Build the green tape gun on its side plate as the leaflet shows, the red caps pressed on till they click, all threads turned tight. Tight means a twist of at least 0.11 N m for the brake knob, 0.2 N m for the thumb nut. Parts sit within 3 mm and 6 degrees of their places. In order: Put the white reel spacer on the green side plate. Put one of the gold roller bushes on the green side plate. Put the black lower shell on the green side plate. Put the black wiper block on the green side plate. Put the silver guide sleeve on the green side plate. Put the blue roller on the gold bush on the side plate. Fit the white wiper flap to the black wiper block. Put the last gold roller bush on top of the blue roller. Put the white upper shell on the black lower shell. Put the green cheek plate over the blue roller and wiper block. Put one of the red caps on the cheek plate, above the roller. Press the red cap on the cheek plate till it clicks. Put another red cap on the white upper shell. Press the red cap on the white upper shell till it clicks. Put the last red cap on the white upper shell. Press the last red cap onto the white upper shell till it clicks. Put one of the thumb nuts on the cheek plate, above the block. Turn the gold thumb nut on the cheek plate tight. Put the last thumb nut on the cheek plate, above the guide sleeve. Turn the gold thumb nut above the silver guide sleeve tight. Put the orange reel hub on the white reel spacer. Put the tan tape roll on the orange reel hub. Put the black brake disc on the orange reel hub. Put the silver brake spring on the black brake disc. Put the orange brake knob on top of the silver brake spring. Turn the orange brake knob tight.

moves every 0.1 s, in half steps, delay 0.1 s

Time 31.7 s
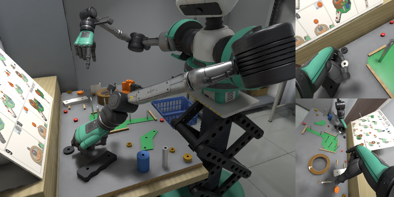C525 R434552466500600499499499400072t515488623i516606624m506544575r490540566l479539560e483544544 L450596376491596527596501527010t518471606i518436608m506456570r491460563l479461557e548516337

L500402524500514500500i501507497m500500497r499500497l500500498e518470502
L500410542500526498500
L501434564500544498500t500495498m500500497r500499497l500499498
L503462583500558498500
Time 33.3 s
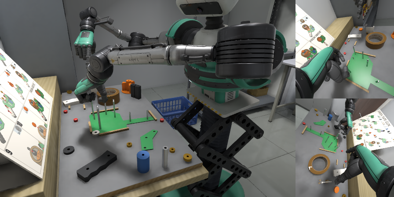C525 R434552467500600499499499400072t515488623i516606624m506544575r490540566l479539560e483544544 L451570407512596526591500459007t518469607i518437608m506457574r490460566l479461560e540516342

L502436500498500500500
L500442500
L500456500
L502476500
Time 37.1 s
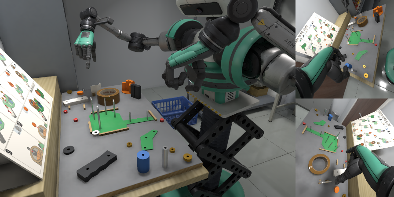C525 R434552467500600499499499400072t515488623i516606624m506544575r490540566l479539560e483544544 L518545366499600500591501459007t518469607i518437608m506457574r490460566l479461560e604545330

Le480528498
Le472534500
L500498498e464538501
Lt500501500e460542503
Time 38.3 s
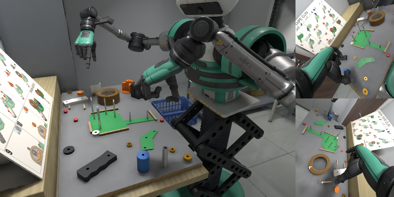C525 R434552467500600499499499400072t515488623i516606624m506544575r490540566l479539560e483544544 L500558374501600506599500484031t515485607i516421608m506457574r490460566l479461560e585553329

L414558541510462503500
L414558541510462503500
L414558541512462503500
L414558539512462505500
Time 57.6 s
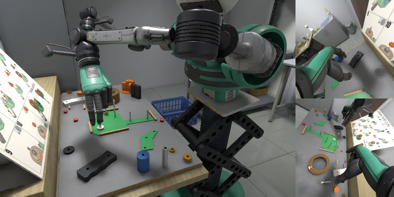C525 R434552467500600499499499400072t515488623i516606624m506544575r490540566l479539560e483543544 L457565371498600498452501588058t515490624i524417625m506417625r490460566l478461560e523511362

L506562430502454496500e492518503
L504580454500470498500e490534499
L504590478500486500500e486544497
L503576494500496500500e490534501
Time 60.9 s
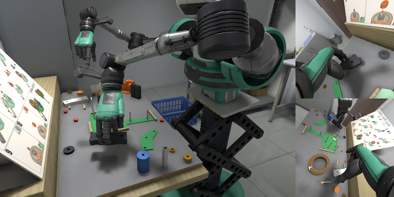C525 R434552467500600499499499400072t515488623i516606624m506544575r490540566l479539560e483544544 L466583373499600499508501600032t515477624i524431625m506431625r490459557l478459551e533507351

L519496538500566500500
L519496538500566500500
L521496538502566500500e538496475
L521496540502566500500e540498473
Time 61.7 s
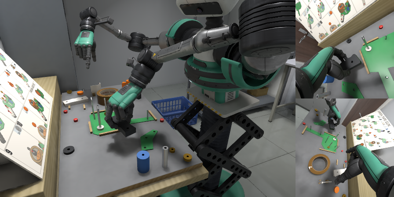C525 R434552467500600499499499400072t515488623i516606624m506544575r490540566l479539560e483544544 L474581391499600499591502542032t515477624i524431625m506431625r490457556l478458551e551505339

L519496538500566500500e536510477
L521496538500566500500e532512481
L519496538502566500500e527510484
L519496540502568500500e519508490
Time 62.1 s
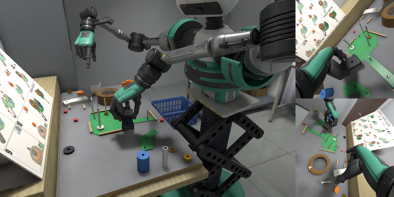C525 R434552467500600499499499400072t515488623i516606624m506544575r490540566l479539560e483544544 L478581398499600498600501500032t515477624i524431625m506431625r490457556l478458551e556506337

L519496540502568500500e513504493
L519496538502566500500
L519496538500566500500
L517496538500566500500
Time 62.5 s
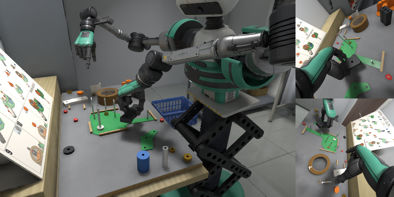C525 R434552467500600499499499400072t515488623i516606624m506544575r490540566l479539560e483544544 L483580408498600499584501446032t515477624i524431625m506431625r490457556l478458551e559508335

L517498538502566498500
L519498538502566498500i498513497m500511497
L519498538500566498500e466532503
L517506534500560500500e459526513
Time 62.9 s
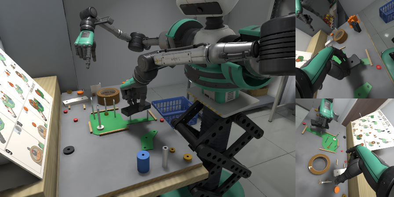C525 R434552467500600499499499400072t515488623i516606624m506544575r490540566l479539560e483544544 L487580416498600499549500413032t515477624i524431625m506431625r490457556l478458551e553514335

L514514529500548500500
L509512517502528500500
hold
L502500500
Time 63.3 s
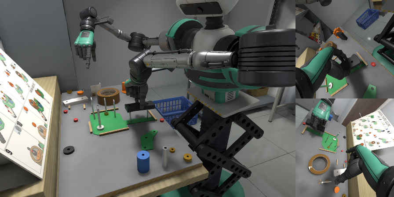C525 R434552467500600499499499400072t515488623i516606624m506544575r490540566l479539560e483544544 L489582421498600500522500402032t515477624i523431625m507431625r490457556l478458551e548518336

L502500500500500500500
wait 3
L500500500
hold
hold
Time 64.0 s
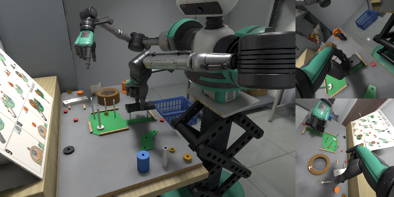C525 R434552467500600499499499400072t515488623i516606624m506544575r490540566l479539560e483544544 L489582421498600500521500402032t515477624i523431625m507431625r490457556l478458551e548518336

L498506502
L498512502498498500500
L498514502
L500512500
L500518500
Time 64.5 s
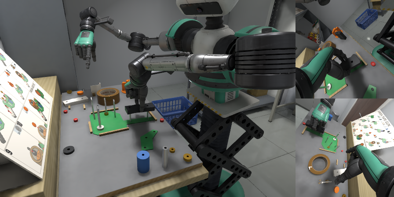C525 R434552467500600499499499400072t515488623i516606624m506544575r490540566l479539560e483544544 L488584421498600499522499402032t515477624i523431625m507431625r490457556l478458551e547518337

L500526500
L498534500
L498538498e492508503
L500534498
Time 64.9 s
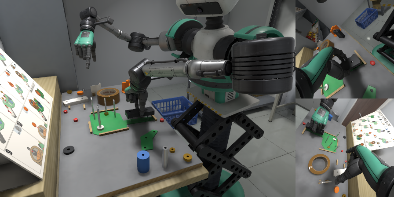C525 R434552467500600499499499400072t515488623i516606624m506544575r490540566l479539560e483544544 L488591421498600499522499402032t515477624i523430625m507431625r490457556l478458551e545521337

L500522500
L500512500
hold
hold
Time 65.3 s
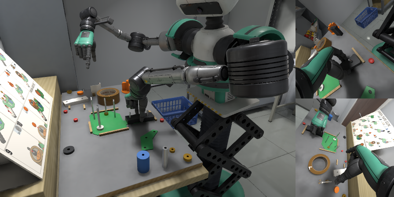C525 R434552467500600499499499400072t515488623i516606624m506544575r490540566l479539560e483544544 L488595421498600499522499402032t516477624i523430625m507431625r490457556l478458551e545522337

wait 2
L500498500t502481495i499510497m499508497
L500496500t501493499i500503499m500503499
L500494500t500501500i500499500m500499500
L500492500t500501500i500499500m500499500
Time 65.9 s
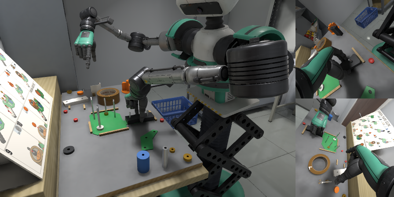C525 R434552467500600499499499400072t515488623i516606624m506544575r490540566l479539560e483544544 L488595421498600499522499402033t516478624i524430625m506430625r490457556l478458551e545522337

L500480500t500502500i500498500m500498500
L500470500t500502500i500498500m500498500
L502478500t500504500i500496500m500495500r500501501l500501501
L502492500t499503500r500503503l500500503
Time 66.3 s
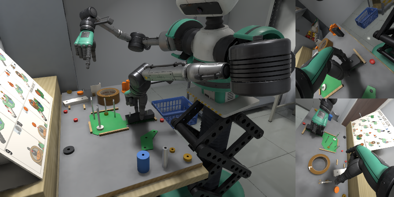C525 R434552467500600499499499400072t515488623i516606624m506544575r490540566l479539560e483544544 L488591421498600499522500402038t516480624i524427625m507428626r490457556l478458551e546521337

Lt499501500r500502506l500501504
Lr500501504l501503504
R504500500500498500500t500502501i500498501 Lr500500503l501502505
R522508504500488500500t500508501i499492501 Lr500500502
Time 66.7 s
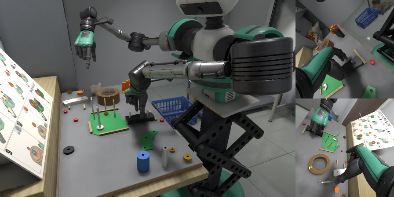C525 R434552467500600499499499400072t515488623i516605624m506544575r490540566l479539560e483544544 L488590421498600499522499402043t515482624i524424625m507424626r490460561l478461556e546521337

R543520508500478500500t500512501i500489501 Lr500500502
R567532514500466500500t500514501i500488501 Lr500500502l500500502
R585540517500456500500i500489494 Lr500500502
R595544518500450500500i500494497 Lr500500502
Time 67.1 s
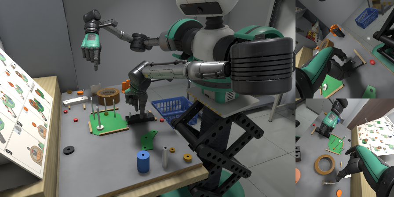C525 R443556468500600499514499401056t515498625i515594625m506544575r490540566l479539560e486546548 L488590421498600499522499402043t515482624i524424625m507424626r490460563l479461559e546521337

R597544516502448498500t500501497i500496494 Lr500500502
R597544516502446498500t500501498i500499498e530498531
R597546518500448498500t500503494i500499499
R595546518500450496500t500505500i500495500m500500499r500500499l500500499
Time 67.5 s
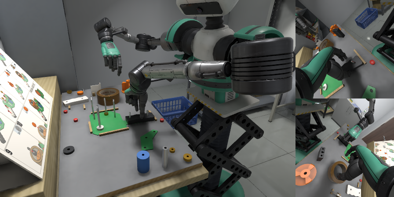C525 R463566472499600500550500413045t515505624i515586620m506544575r490540566l479539560e493546555 L488590421498600499522500402043t515482624i524424625m507424626r490460566l478461560e546521337

R589548516500452496500t500499500i499500500r500501500
R563550511500464498500t500501498i500501500r500500501
R536548507500480498500t499500496i500503500r500500501
R516530503
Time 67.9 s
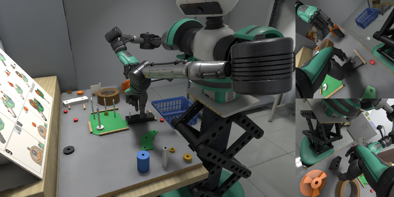C525 R480576475500600500575500434043t516507622i515585620m506544574r490540566l478539559e498546560 L488590421498600499522499402043t515482624i524424625m507424626r490460566l478461560e546521337

hold
R500500500t500499499
hold
hold
hold
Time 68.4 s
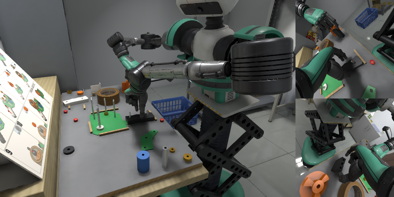C525 R482580476501600500577499436043t515507618i515586620m506544574r490540566l478539559e499546561 L488590421498600499522499402043t515482624i524424625m507424626r490460566l478461560e546521337

R500516500
R498534500
R498538500500502500500
R500532500
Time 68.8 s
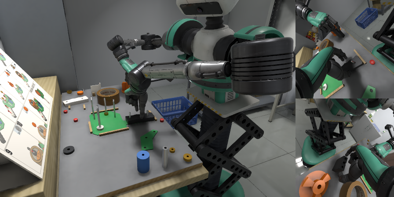C525 R482585476501600500577499436043t515507618i515586620m506544574r490540566l478539559e500547561 L488590421498600499522499402043t515482624i524424625m507424626r490460566l478461560e546521337

R502520500
hold
hold
hold
hold
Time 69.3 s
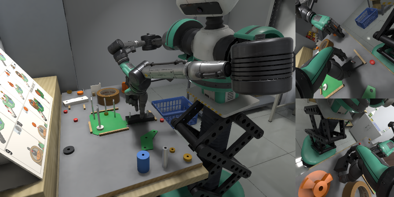C525 R482588476501600500576499435043t515507618i515586620m506544574r490540566l478539559e500547561 L488590421498600499522499402043t515482624i524424625m507424626r490460566l478461560e546521337

Rt500502497i500497496
Rt500505493i501492488
Rt500505493i500495492
Rt501505493i501497493
Rt501504496i500497497
Rt500503501i500496499r500500499
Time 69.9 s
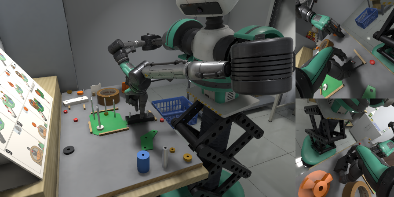C525 R482588476501600500576499435034t515513611i516580610m506544574r490540566l478539559e500547561 L488590421498600499522499402043t515482624i524424625m507424626r490460566l478461560e546521337

Rt499506502i500492500m500500497r500500497l501501498
Rt500510501i501490499
R500494500m500500497r500500497l501501497
R500474500t501511498i501491497m500500497r500500497
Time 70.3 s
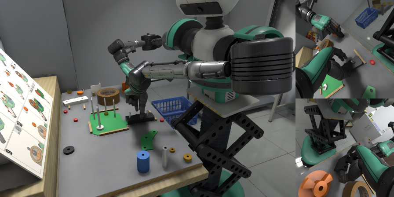C525 R482588476501600500576499435032t515514612i516578610m506544572r490540564l479540558e500547561 L488590421498600499522499402043t515482624i524424625m507424626r490460566l478461560e546521337

R500448498m500500497r500500497l500500498
R498424496m500500497r500500497l500500498
R495410492500502500500m500500497r500500497l500500498
R482412478500508500500e463500469
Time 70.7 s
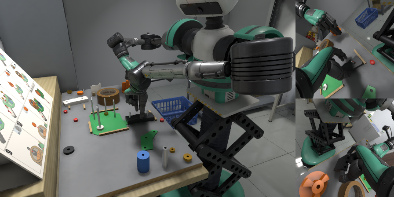C525 R482578475501600500576499436032t515514611i516578609m506544568r490540561l479540555e499546560 L488590421498600499522499402043t515482624i524424625m507424626r490460566l478461560e546521337

R467422463500512500500m500500497r500501497l500501498e448506451
R452446446500516498500e441514437
R442468431500520498500m500500497l500501498e442514429
R438486426500522500500
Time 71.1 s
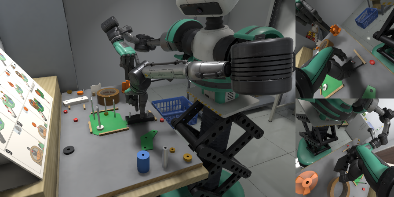C525 R476562468501600500571499430032t515514611i516578609m506544565r490541558l478541553e489548551 L488590421498600499522499402043t515482624i524424625m507424626r490460566l478461560e546521337

R436496424500524502500m500501498r500501499
R436500424500524502500
R436500424500524502500
R434502424498524502500r499501499
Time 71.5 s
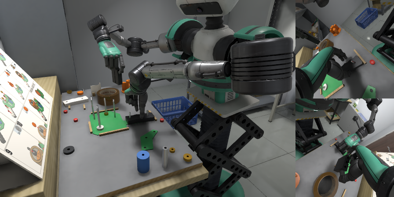C525 R462560452502600500558499419032t515514611i516578609m506545563r490542557l478541551e479550535 L488590421498600499522499402043t515482624i524424625m507424626r490460566l478461560e546521337

R434502424498524502500
R436502426500524502500
R438504430500522502500
R450512446500518502500e488488455
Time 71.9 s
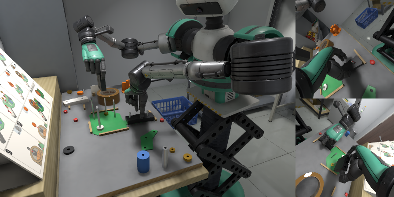C525 R448560436502600500543499410032t515514611i516578609m506545563r490542556l478541551e473549520 L488590421498600499522499402043t515482624i524424625m507424626r490460566l478461560e546521337

R467518463500512504500
R483514483498506504500
hold
hold
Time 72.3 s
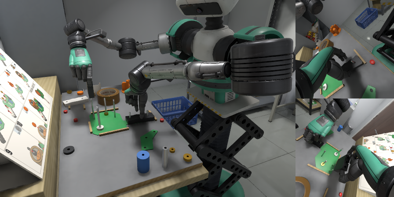C525 R441562427501600500535500406032t515514611i516578609m506545563r490542556l478541551e471547513 L488590421498600499522499402043t515482624i524424625m507424626r490460566l478461560e546521337

hold
R502508500502502500500
R502516498
R502518498
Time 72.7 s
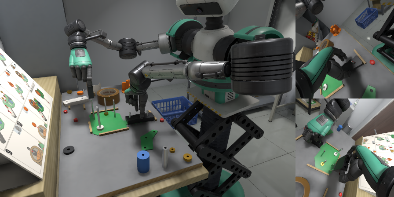C525 R441564427501600500534500406032t515514611i516578609m506545563r490542556l478541551e471548513 L488590421498600499522499402043t515482624i524424625m507424626r490460566l478461560e546521337

R500516500
R500520500
R500528500
R500540500
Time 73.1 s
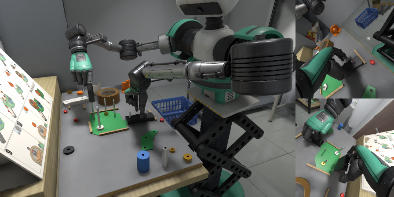C525 R441567427501600500534500406032t515514611i516578609m506545563r490542556l478541551e472549514 L488590421498600499522499402043t515482624i524424625m507424626r490460566l478461560e546521337

R502546500
R502546500
R500542500
R500530500
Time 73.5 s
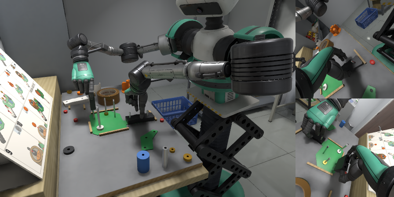C525 R441577427501600500534500406032t515514611i516578609m506545563r490542556l478541551e473554515 L488590421498600499522499402043t515482624i524424625m507424626r490460566l478461560e546521337

R502520500
R500520500
R500528500
R500528500
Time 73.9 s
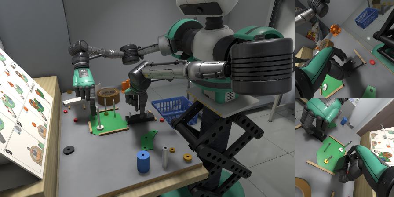C525 R441582427501600500534500406032t515514611i516578609m506545563r490542556l478541551e474556515 L488590421498600499522499402043t515482624i524424625m507424626r490460566l478461560e546521337

R500522500502500502500
R500512500
R502504500500500500500
hold
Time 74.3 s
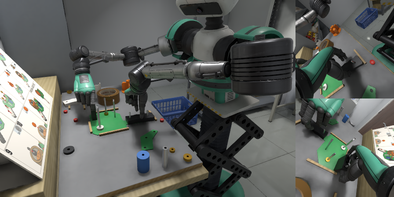C525 R441587427500600501534501406032t515514611i516578609m506545563r490542556l478541551e475558516 L488590421498600499522499402043t515482624i524424625m507424626r490460566l478461560e546521337

hold
Rt501508498i501494499
R500498500t500503500i500498500
R500496500t500499501i500500501
R500490500t500499503i500501503
